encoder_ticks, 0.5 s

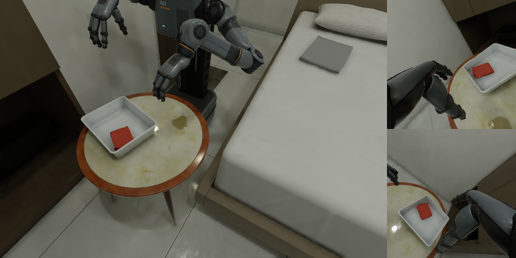R joints 96 47 -55 91 -109 96 -119, 550 7 953, 0 0 -100, 100 0 0, 96, tips 17 -13 122, 29 106 124, 6 107 125, -18 107 121. L joints 26 59 -8 125 56 -84 30, 567 253 828, 8 -4 -100, -97 24 -8, 91, tips 17 7 123, 29 -101 125, 6 -101 125, -17 -101 121. Torso joints 401. Camera 1031 609 1285, -57 -29 -77, -49 87 3
3138,2587,1425,3087,803,3138,689,96,17,-13,122,29,106,124,6,107,125,-18,107,121,2341,2724,1957,3474,2687,1097,2389,91,17,7,123,29,-101,125,6,-101,125,-17,-101,121,401

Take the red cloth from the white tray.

3137,2588,1425,3087,804,3137,688,96,17,-13,122,29,106,124,6,107,125,-18,107,121,2421,2598,1758,3340,2564,1253,2323,91,17,7,123,29,-100,125,6,-101,125,-18,-101,121,401
